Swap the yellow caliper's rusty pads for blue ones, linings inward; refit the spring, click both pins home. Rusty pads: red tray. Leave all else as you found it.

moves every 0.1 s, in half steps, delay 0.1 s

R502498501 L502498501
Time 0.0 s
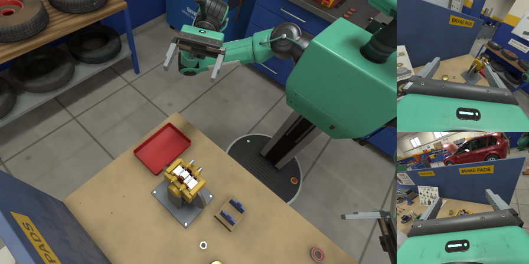C559 R497600348473518405404503528110e501673440 L589628254402520498495485599110e692695264

B499497501
B496488502
B493475503
B490463505
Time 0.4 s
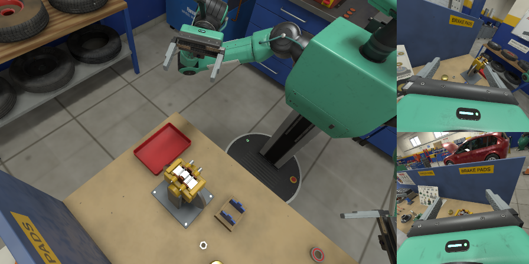C559 R496599350473518405404503528110e499673444 L588628257402520497494485599110e690694269

B487453507
B484445508
B483440509
R503498502 B482437510
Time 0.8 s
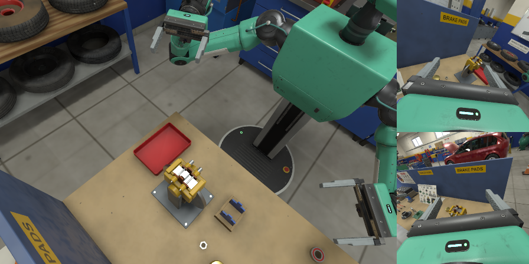C559 R485600369475518405403503526110e486673461 L579627278402520495492485599110e682695290

B482438510
B483442508
B485447507
B487454507
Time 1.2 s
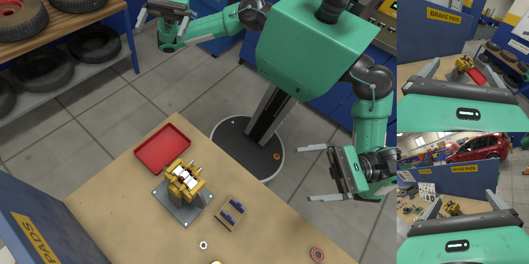C559 R473600388478518404403504523110e472673480 L569627300402520492489485598110e672695314

B490465506
B493476503
B497489501
hold
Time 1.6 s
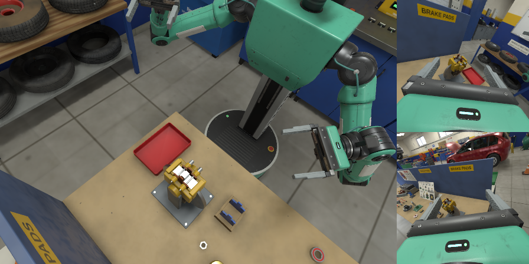C559 R467600397479518404402504522110e465673488 L564627309402520491488486598110e668695325

hold
hold
hold
hold
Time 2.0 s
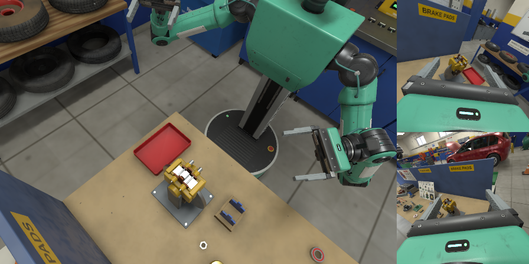C559 R468600395479518404402503522110e466673488 L565628308402520491488485598110e668695324

hold
hold
hold
R502504501 L502504501
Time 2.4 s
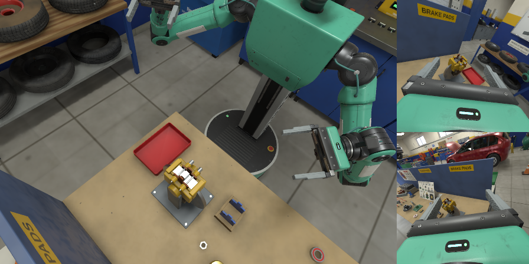C559 R468600396479518404402503522110e466673488 L565628308402520491488485598110e667695325

R502514504e501518498 L502514501e498516499
R503528502e499532497 L503528502e497532498
R502542501e500544500 L502542501e500544500
R500550500e505552503 L502552501e503550507
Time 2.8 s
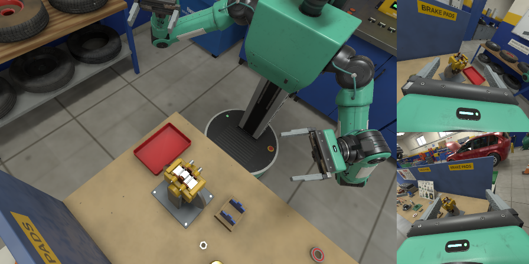C559 R468606396479518404402504522110e466679488 L565634308402520491488485598110e668701325

R502550501e505550503 L502550501e503548507
R503542502e503546499 L502542504e499544502
R503538502e499542497 L502538501e498540499
R502538501e499542497 L502538501e498540499
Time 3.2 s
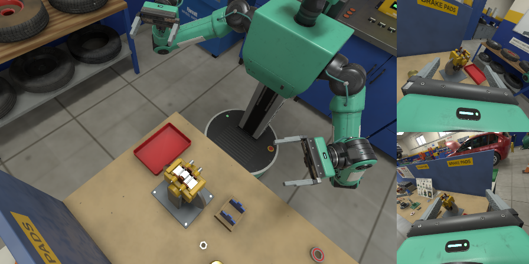C559 R468616396479518404402503522110e467689489 L565644308402520491488485598110e668710326

R502538501e500540500 L502538501e498540499
R502538501e500540500 L502538501e498540499
R502536501e498540499 L502536501e498538496
R502540501e499542497 L502538501e498540499
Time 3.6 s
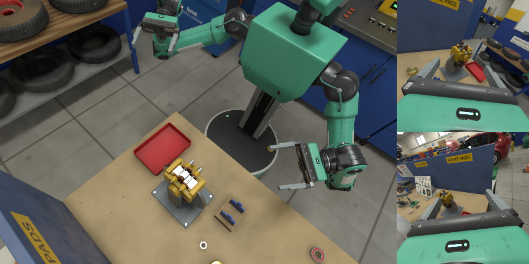C559 R468625396479518404402503522110e466698489 L565653308402520491488485598110e668719326

R502538501e501542498 L502538501e498540499
R503538502e500540500 L503538502e498540499
R502530504e495534497 L503532502e496536492
R501518503e493522493 L502518501e493524488
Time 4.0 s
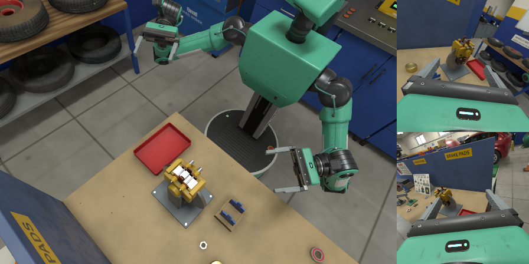C559 R468633396479518404402504522110e466706488 L565661308402520491488485598110e668728325

hold
hold
R503498502
hold
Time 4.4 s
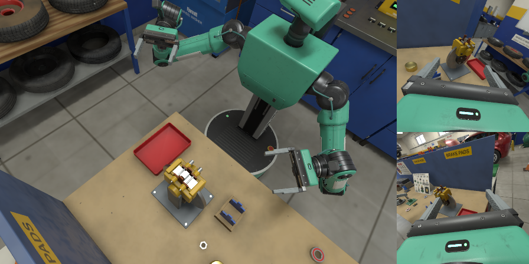C559 R468634396479518404402503522110e465707488 L565661308402520491488485598110e668729324

hold
R503504485506500499460 L488498507501494496460
R503510463511500498460 L471496514501486491460
R504520433518500498460 L446494524503476485460
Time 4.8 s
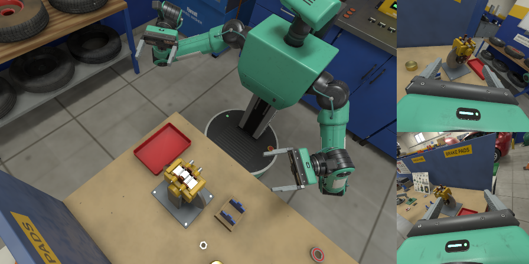C559 R468635392479522405403503522080e464705485 L562661309404523487483485597080e665726322

R506528412524500497460 L427494530503466478460e393452440
R506532401527502496468e482462408 L416490535502460475470e353436440
R506532398529502496500e489464401 L417488538504460476500e340424448
R509532397529500496500e494462397 L416488543505458474500e349394449
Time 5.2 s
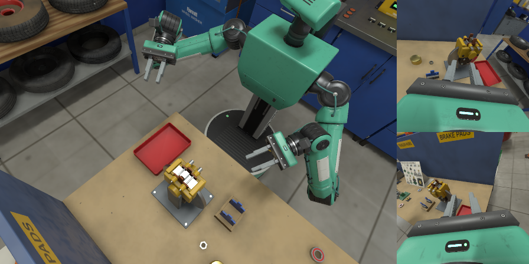C559 R468642372479540411403502524030e460697468 L544660316416540463455488589032e637714310

R509530400529500496500e502464403 L416490540503460473500e369368455
R508528409527500496500 L417498531503462473500e391364468
R509524419524502497500 L417508519503466478500e413376483
R507518442517502497500 L426522496501476484500e452410489
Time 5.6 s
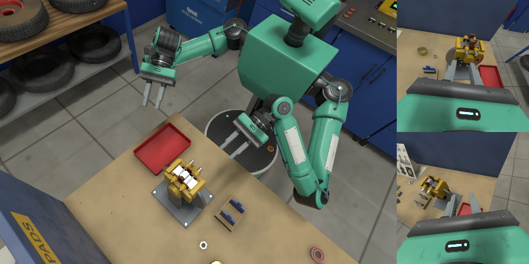C559 R468648352480558421403500525030e461689449 L526660322439554442430497572032e612686303

R506510466510500499500 L438532478502486489500e485442490
R506504484 L462530474e506472492
L479520481e512486493
L492512490
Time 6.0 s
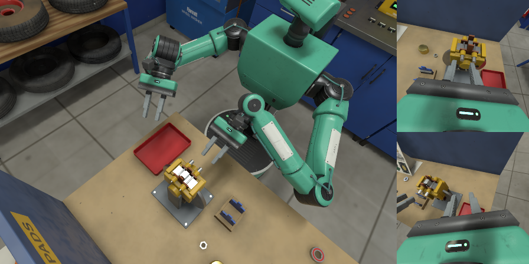C559 R469650347480562424403499525030e462687445 L516665318446557438425500566032e611677301

hold
hold
hold
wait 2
R503496502 L503496502
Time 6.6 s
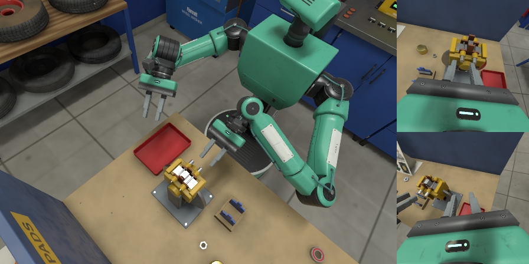C559 R469650347480561424403500525030e462687445 L516666317445557439426500567032e611677301

hold
hold
hold
L496504495e504494498
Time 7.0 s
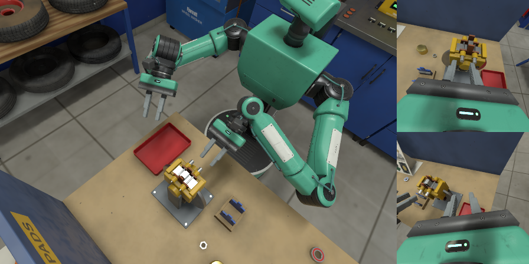C559 R469650347480561424403500525030e462687445 L516666317445557439426500567032e611677301

L490512486e507488497
L484518477501498498500e513480492
R502498501 L480520472e513476492
L483514479e513478492
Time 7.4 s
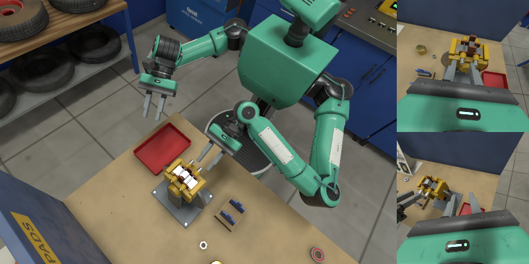C559 R469650347480561424403500525030e462687445 L512669313446558439425500566032e614673299

L491508489500500500468e508488496
L496502495e504494498
L499502497
hold
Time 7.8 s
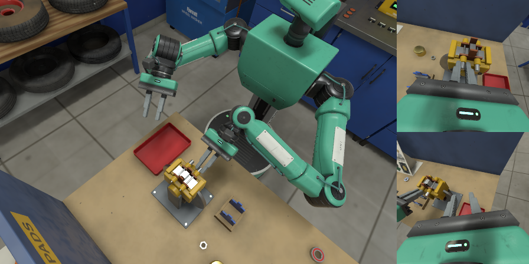C559 R469650348480561424403500525030e462687445 L511670311446558439425500566011e614670299

hold
L512500511
L524500526e512486493
L540498544e516470491
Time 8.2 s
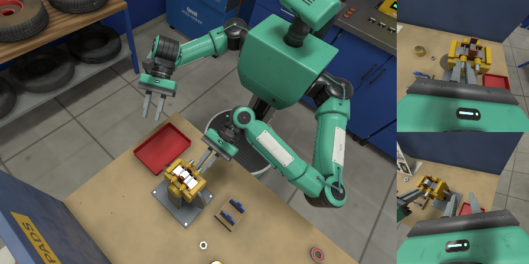C559 R468650347480562424403500525030e462687445 L512671312445556438425500566011e616669298

R507492507500500500500 L554498560e516462491
L561498567e513450494
Re500500500 L566498573502502497500e516438494
L570504578e517426497
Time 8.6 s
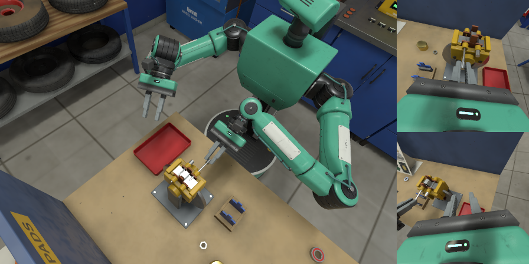C559 R469650348480562424403500525030e462687445 L523670324446557438425500566011e619658297

L564518567e514430500
L549546542504500498500e512472501
L537578524e508522498
L526600508e509554497
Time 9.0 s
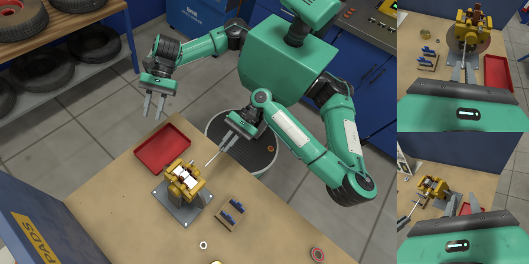C559 R469650348480562424403500525030e462687445 L533680334446558439425500567011e622652296

R503498499e501502498 L522606503501500498500e513562494
Re502504497 L521610502502500497500e517568497
L521610502e518568498
L519608501503500499500e518564502
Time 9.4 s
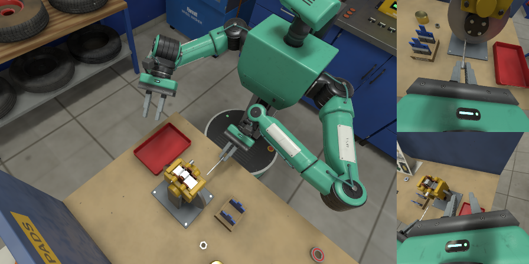C559 R469650347480562424403500525030e462687445 L537704334447560440425501567011e625666296

L519604501503500499500e519560503
L514584500e514546504
L512562501
L506540502
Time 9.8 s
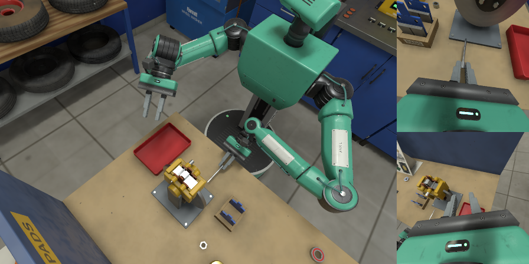C559 R469650347480562424403500525030e462687445 L540723334447560441425500567011e628676296

L503526502501500498521
L502512501
L502504501500500500500
hold
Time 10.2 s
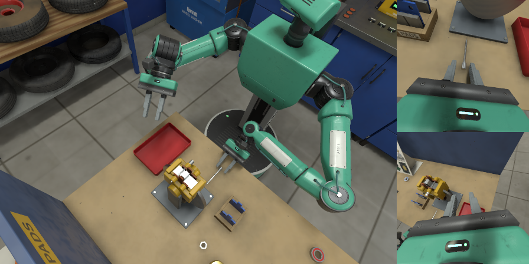C559 R469650347480562424403500525030e462687445 L540727334447561441425500567032e628679297

hold
hold
hold
L501482503
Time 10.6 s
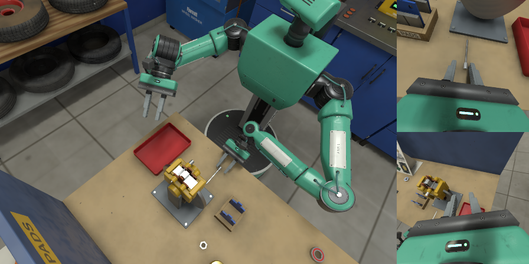C559 R469650347480562424403500525030e462687445 L540727334447561441425500567032e628679297

L501462503
L490434501
L478412497499500502500e481446497
L463402494
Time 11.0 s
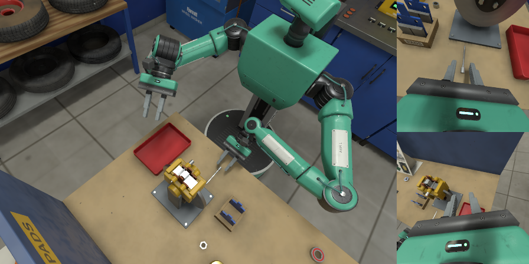C559 R469650347480562424403500525030e462687445 L538714334447561441425500567032e626672296

L453408490497500501500
L449408490
L450408488499500502500e469448506
Re502502497 L450408488498500503500e471446507
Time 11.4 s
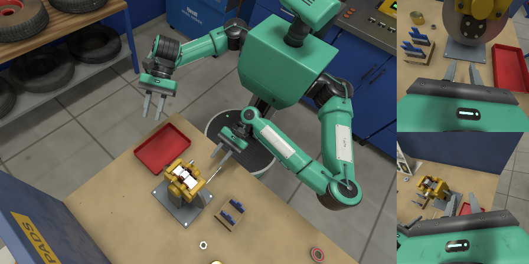C559 R469650347480562424403500525030e462687445 L527694331447560440425500567032e619660297

L450406488
L450412488
L451420484499500502500
L452440475
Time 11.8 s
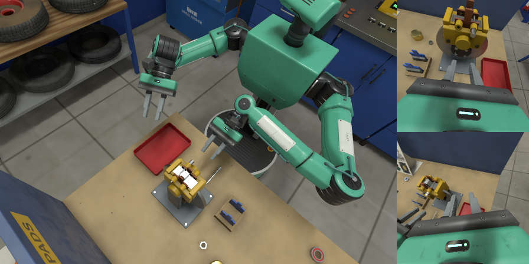C559 R469650347480562424403500525030e462687444 L516676328446559440425500566032e613650299

L456462468
L460482463499500502500
L462492460e493498503
L472498467
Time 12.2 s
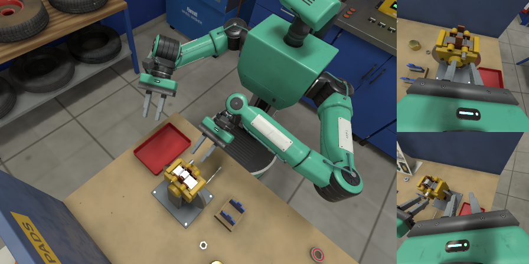C559 R469650347480562424403500525030e462687445 L507671320446559439425500566032e611648300

L483498479
L494500491
hold
hold
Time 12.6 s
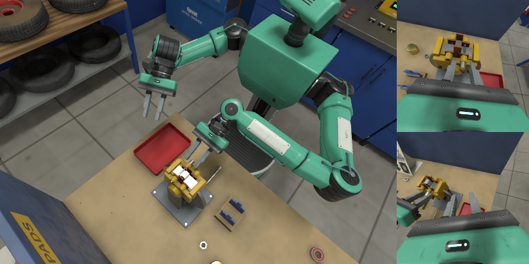C559 R469650347480562424403500525030e462687445 L504671317446558439425500566032e611648300

L502498501500500500468
hold
L500498500
hold
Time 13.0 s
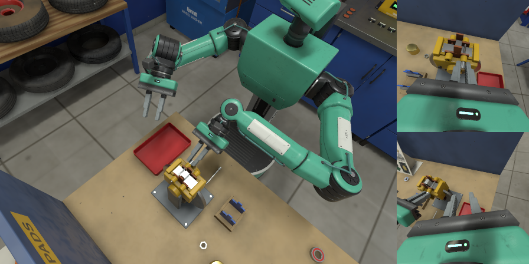C559 R469650347480562424403500525030e462687445 L504671317446559439425500566011e611648300

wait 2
R511500488505504496500 L511498512
R521500473512510493500 L520496523
R536500457520514492500e512454438 L535496538
R547498447525518488500e512428436 L546496550
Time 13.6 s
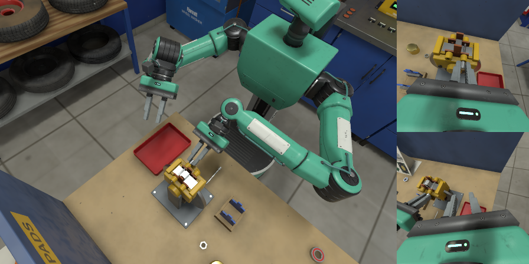C559 R471651343479567429405502530030e464682437 L505671319446558439425500566011e611648300

R550500444526518486500e513416441 L551496556
R548500446526518486500e520408438 L555496561
R547502445529520486500e527406438 L561496570
R546502442529520486500e538408436 L561502567e497476505
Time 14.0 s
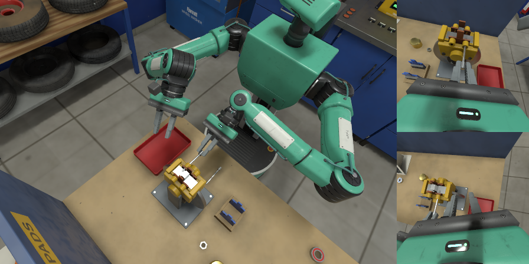C559 R480651331478582447410504543030e468663424 L515671330446558439425500567011e611647300

R546504439529520486500e546412435 L549524557e496468507
R547504440527520485500e556418434 L535548545e488494507
R546502442526520486500e568420435 L516572530501500498500e482510505
R547504445526518486500e578424434 L503592521e477516506
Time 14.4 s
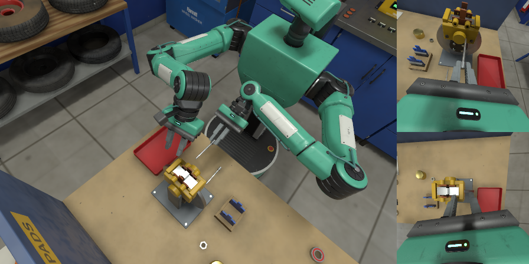C559 R489652318482593468418504558030e479644410 L524678341446558439425500566011e609645301

R545508451525516488500e580436438 L498600518501500498500e478532507
R536514461519514489500e574462446 L496600517e474552502
R523522477512510493500 L496602517501500498500e474562507
R508524491504504498500 L497598515501500498500e478562507
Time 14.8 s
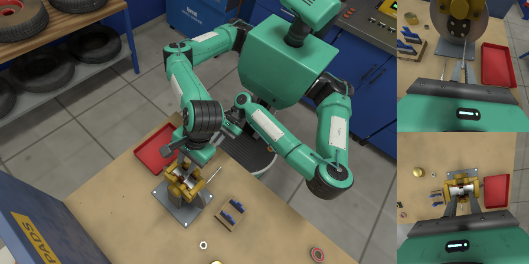C559 R497655307488598486426500567030e493635400 L523699344446559439425500566011e603654303

R502516501e503510495 L495598518e480562508
Re502508497 L494590516501500498500e479542510
L497570512e479514510
L500550507e486506507
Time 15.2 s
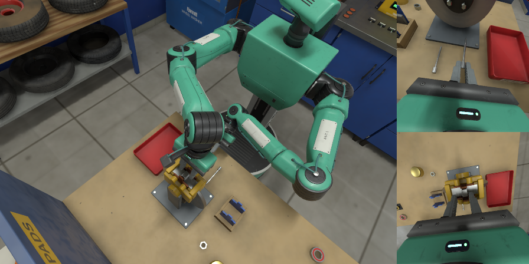C559 R498658307488598487427500568030e493636399 L522720347447560440425501566011e598662305

R501498503 L501536506e493512503
L502524504502500501521e500514500
L502510501
L500502500500500500500
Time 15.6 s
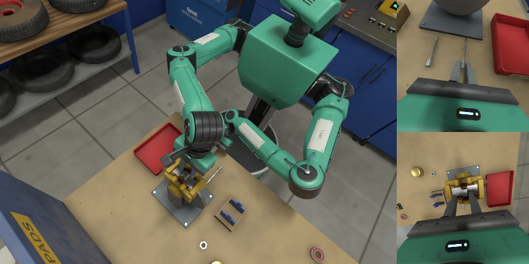C559 R498658307488598487427500568030e493636399 L522727348447560440425500566032e597664306

hold
hold
hold
hold
hold
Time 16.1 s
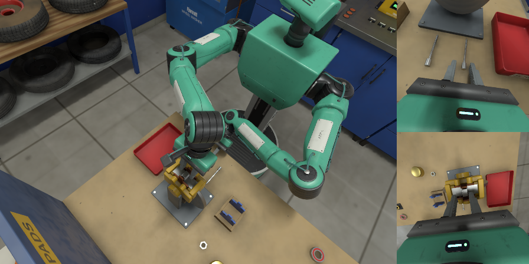C559 R498658307488598487427500568030e493636399 L522727348447560440425500566032e597664306

R499498504
hold
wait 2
R498512503 L504482505
R494526506498502499500 L506460506
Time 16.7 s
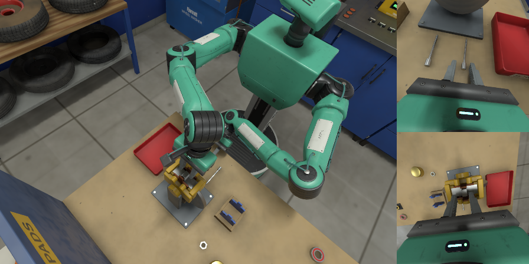C559 R498658307488598487427500568030e493637400 L522727348447560440425500566032e597664306

R492536504 L507434504501500498500
R494540506 L508410498e517442492
R499534504 L504398486e526430491
R501524503 L500396478499500502500
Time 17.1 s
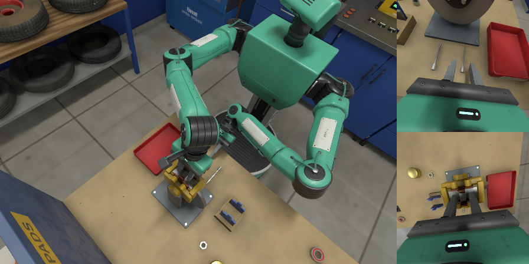C559 R496666307488598487427500569030e489642401 L524711347447561441425500566032e601652304

R502512501 L501400474496500502500
L499398473
L498400474e542440492
L498400474499500502500
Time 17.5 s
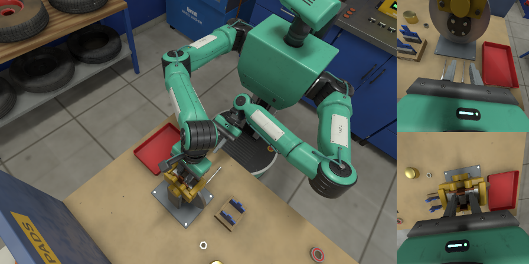C559 R496669307488598487427501569030e489643401 L523690342447560440425500566032e609640302

L498406477498500503500
L500418478
L500442486
R501498503500500500470 L498464492
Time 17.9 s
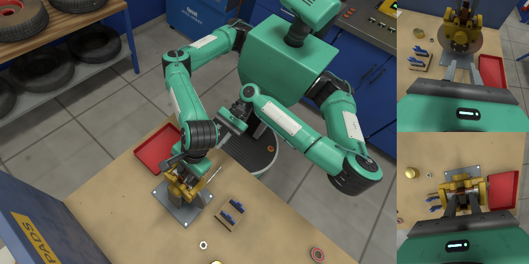C559 R496668307488598487427501569030e489643401 L523672336446559440425500567032e615632302

L499484497497500501500
L500492500
hold
hold
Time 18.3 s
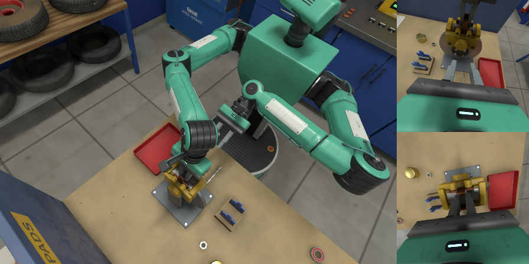C559 R496668307488598487427500569014e489643401 L523668335446558439425500567032e616631302

hold
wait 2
R501480503
R501462503 L499498502
R498444503 L493494493e504494501
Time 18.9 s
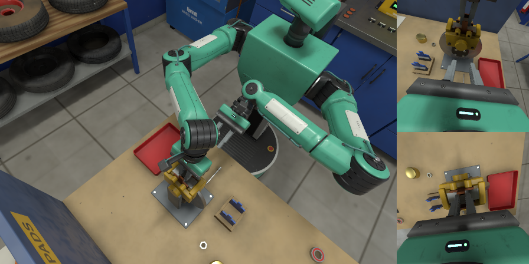C559 R496665307488598487427501569014e490641401 L523668335446558439425500567032e616631302

R491436506497500501500 L485486480
R469446510489496502500 L470476458
R444466515480490501500 L457470442
R417488519473486501500 L448470434
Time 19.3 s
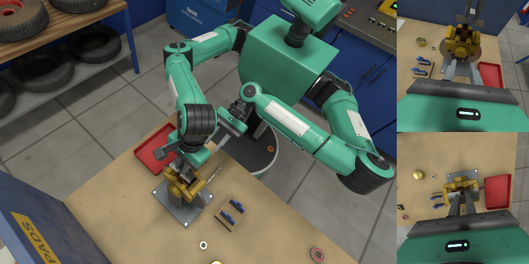C559 R490654309488597479425505566014e486636405 L517664327446558439425500567032e618630302

R405500523469484503500 L449474437
R400504524466482504500 L455486446e494502501
R402504524466482504500 L462498456
R402504524466484504500 L468512462
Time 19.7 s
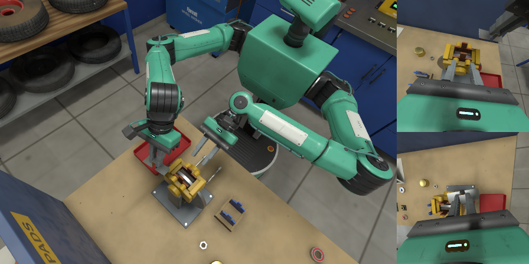C559 R469655313489589455417517553014e470644422 L507661314446558439425500566032e617631302

R402504524466484504500 L472522467
R404504525467482502500 L478518476
R404502525467482502500 L486512486
R404502525466484504500 L494506494
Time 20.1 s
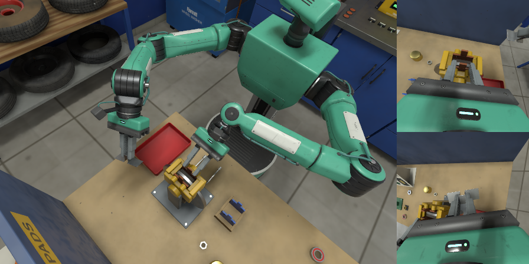C559 R448656319494575434411526537014e461655437 L502666308446558439425500566032e615634301

R407502524466484504500
R415502523469484503500
R423502521473486504500
R447500515481490504500
